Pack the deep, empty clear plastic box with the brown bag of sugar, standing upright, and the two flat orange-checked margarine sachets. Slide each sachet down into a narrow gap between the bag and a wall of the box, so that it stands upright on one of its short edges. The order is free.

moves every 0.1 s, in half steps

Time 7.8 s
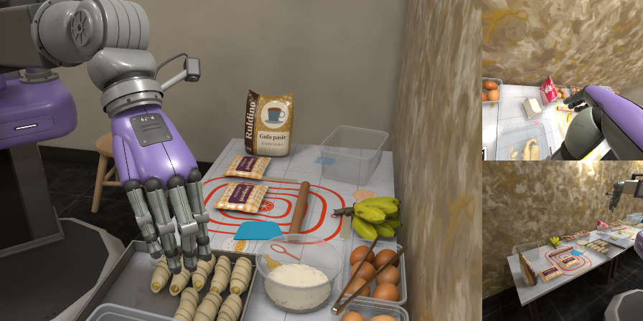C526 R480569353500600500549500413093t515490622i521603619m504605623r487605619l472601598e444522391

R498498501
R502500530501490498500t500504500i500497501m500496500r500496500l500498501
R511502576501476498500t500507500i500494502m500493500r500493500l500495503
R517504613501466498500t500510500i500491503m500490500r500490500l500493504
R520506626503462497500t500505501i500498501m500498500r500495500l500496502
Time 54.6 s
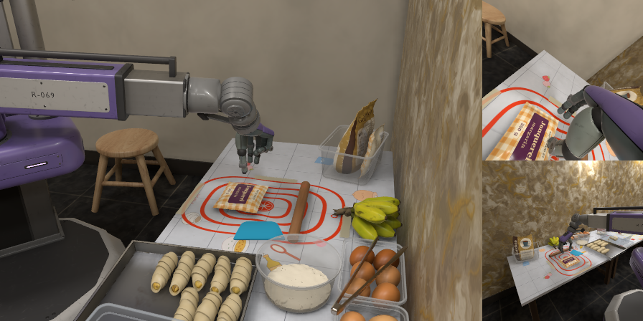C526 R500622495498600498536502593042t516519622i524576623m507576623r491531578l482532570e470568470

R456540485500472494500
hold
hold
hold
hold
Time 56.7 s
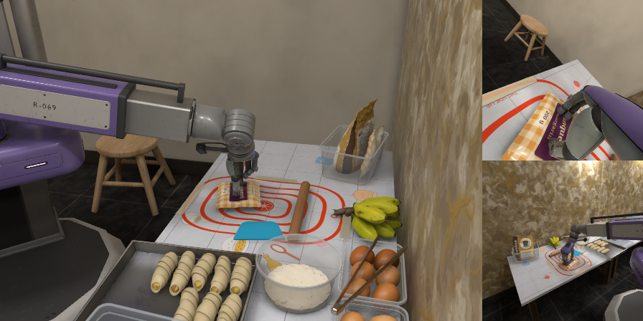C526 R493638499500600498499502600042t514518622i524576623m506574622r491531578l482532570e472582471

R483502524500462500500t500501501i500501501
R481500524502462501500
R481500522501462502500m501505501
R483500522499462502500t501502500m501506501
R483502524500462500500
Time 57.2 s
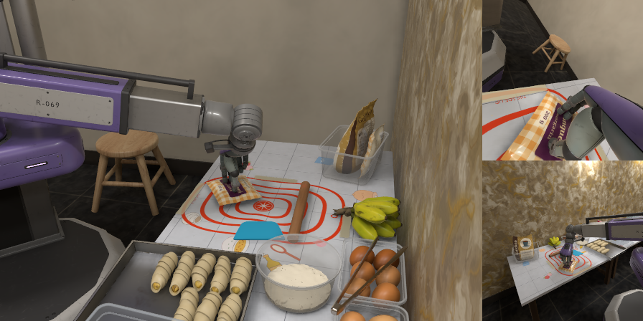C526 R489638504501600498468502595042t514519622i524576624m506575623r491531578l482532570e476582478

R483502522500462500500i500501499
R483500522502462501500
R483500522499462502500t501502500m501506501
R481500524499462502500
R481502524499462502500
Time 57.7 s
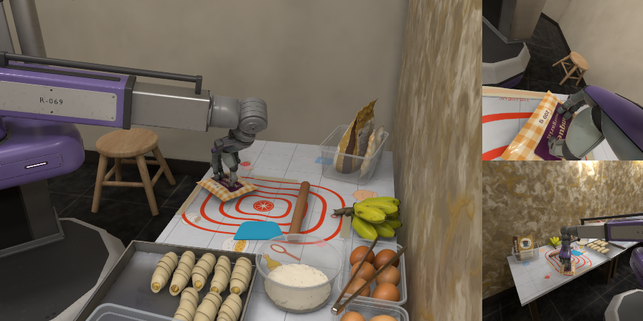C526 R485638510501600498440502580042t515519622i524577623m507575623r491531578l482532570e479582486

R481500522502462501500i499500500
R483500524502462501500
R483500524500462500500t500501499i499499500m500506501
R483500524499464502500m500506501
R478500527499470502500i500499500
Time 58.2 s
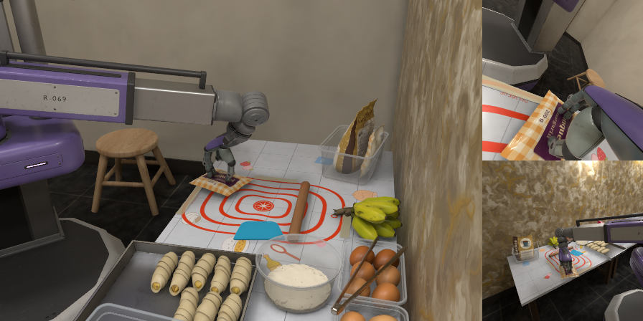C526 R481638515502600499419502558042t516520622i523577623m506576623r491531578l482532570e481583497

R474500532500478500500
R471500537500486500500
R469500543t499500500
R475502535m500506501
Ri500498501
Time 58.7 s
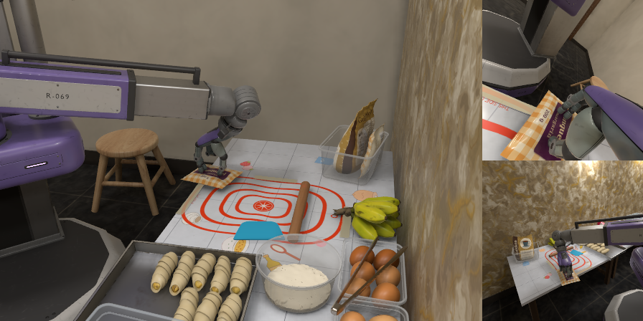C526 R475638524502600499414502551042t515520621i524577623m506576623r491531578l482532570e476583506

R494500505
Rt499499501
hold
R500498500t499501501i499497499m500505501
R500488500t499498501i499501499m500508501
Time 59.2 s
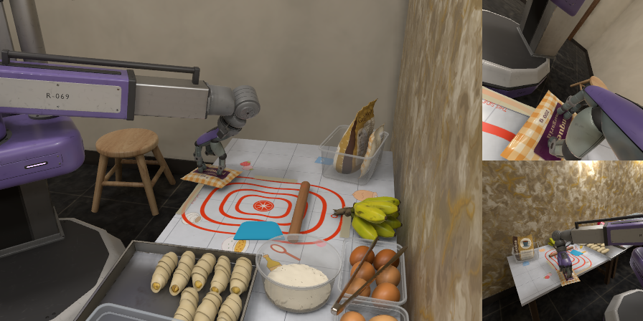C526 R475638524502600499414502551041t515520622i524575623m506576623r491531578l482532570e476583507

R498474499t499495500i499503499m500511501
R498462499i500504499m501511500
R499456498
R501464498t501500499i501502500
Rt501501500m499500500
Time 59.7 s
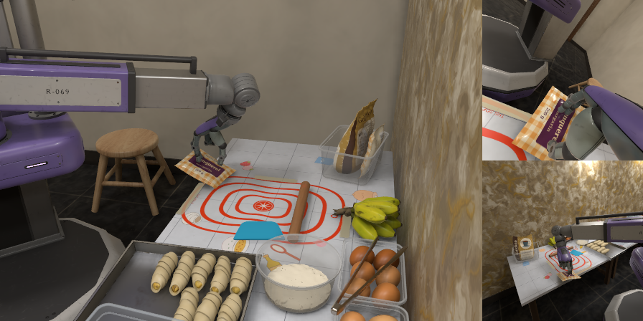C526 R475630524502600499414502551053t515515622i524580622m507586623r491531578l482532570e476576507

R500494500m499499500
Rm499497500
Rm500496500
Rm500495500
hold
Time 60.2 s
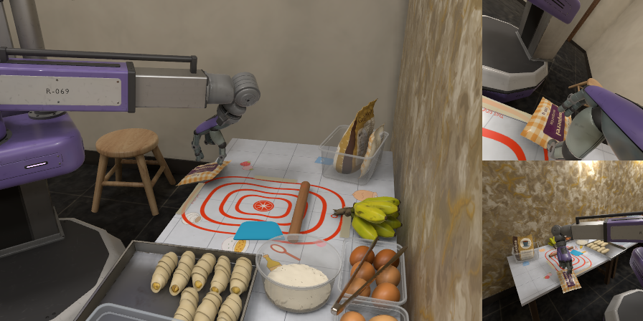C526 R475630524502600499414502551050t515516622i524580623m506581623r491531578l482532570e476576507

hold
hold
hold
hold
hold
